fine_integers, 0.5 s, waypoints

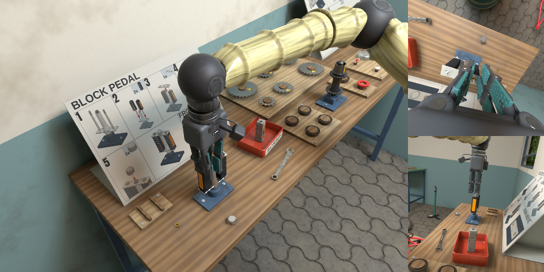R 722 -147 147, 0 0 -100, 37 93 0, 16. Camera 525 294 667, 31 -68 -66, -93 -37 -6
72244,-14739,14731,-5917,-30826,-56,1629

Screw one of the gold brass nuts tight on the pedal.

72563,-14313,14600,-10085,-29714,17,38
